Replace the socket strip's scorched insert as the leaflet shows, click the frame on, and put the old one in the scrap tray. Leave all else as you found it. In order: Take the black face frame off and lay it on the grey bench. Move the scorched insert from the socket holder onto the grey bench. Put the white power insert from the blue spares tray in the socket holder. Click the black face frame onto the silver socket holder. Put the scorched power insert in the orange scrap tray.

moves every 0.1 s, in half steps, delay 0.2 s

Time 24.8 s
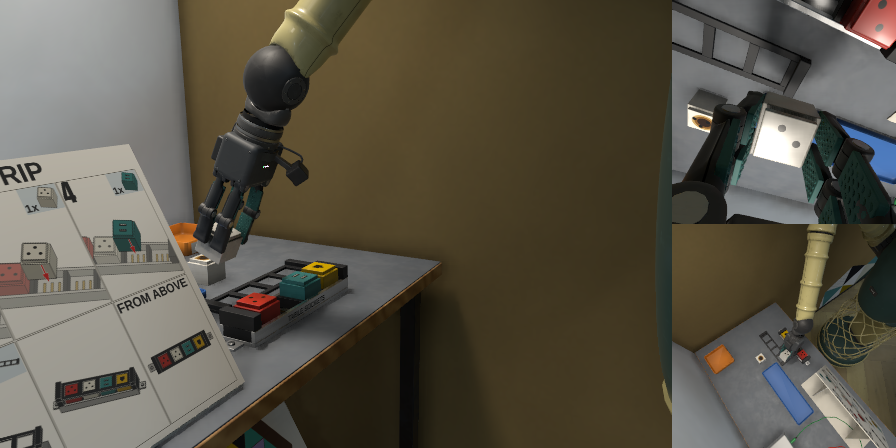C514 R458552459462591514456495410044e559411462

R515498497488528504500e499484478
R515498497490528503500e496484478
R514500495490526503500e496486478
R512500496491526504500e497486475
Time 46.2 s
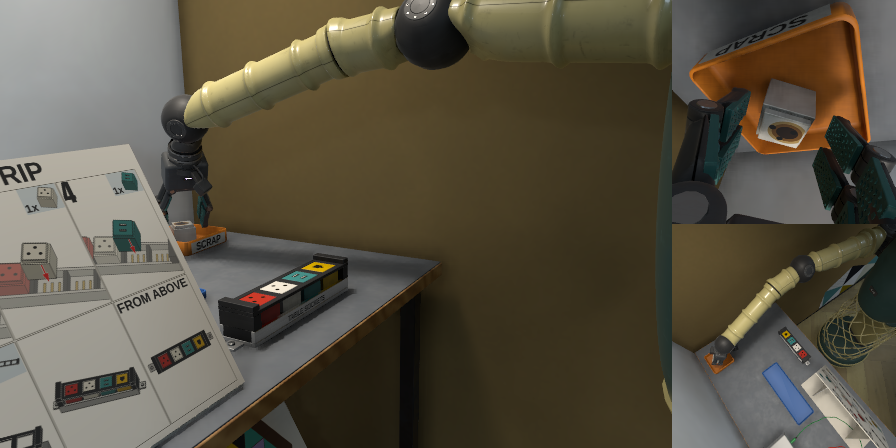C514 R419563548480588543409500458066e536478476

R549442462497500500540
R554450462497500500521
R547462466
R539472472
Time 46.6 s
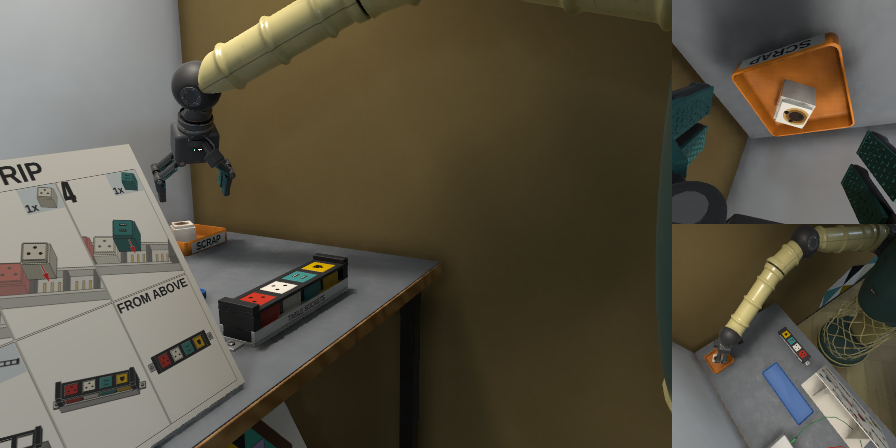C514 R429550539480588543409500458112e545453479

R526482481e522464504
R511492492e511488505
Re502502503
hold
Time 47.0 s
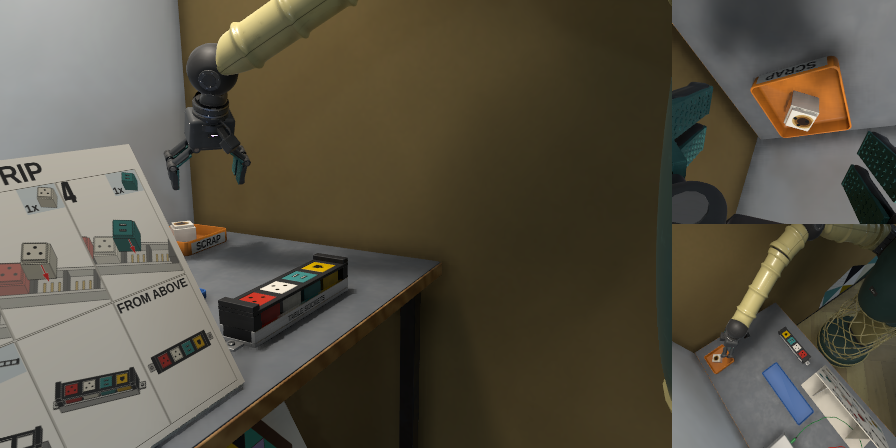C514 R435546535480588542409500458112e550443479

hold
hold
hold
hold
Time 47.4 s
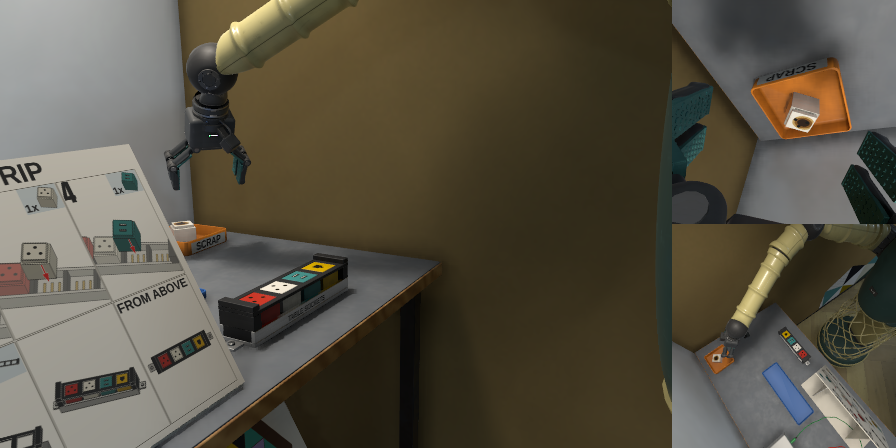C514 R435546535481589542409500458112e550444479

hold
hold
hold
hold
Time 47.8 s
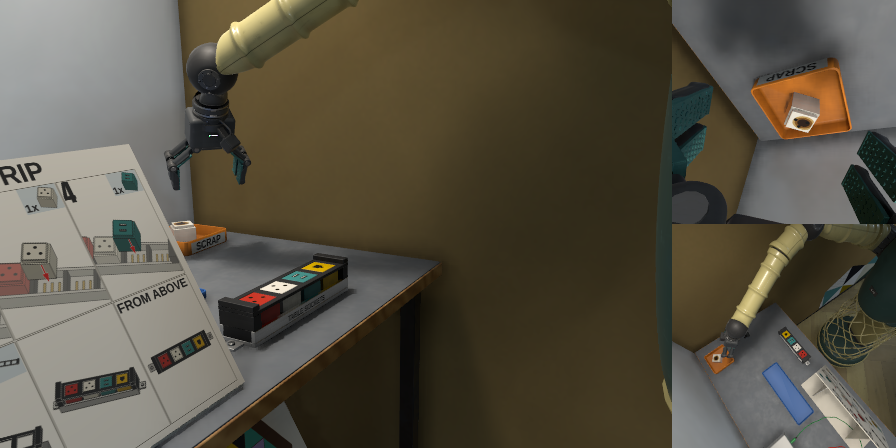C514 R435546535481589542409500458112e550444479

hold
hold
hold
hold
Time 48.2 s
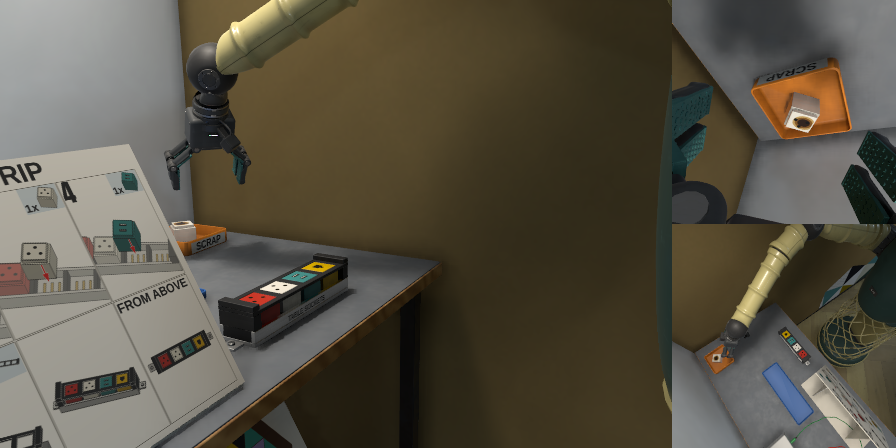C514 R435546535481589542409500458112e550444479

done
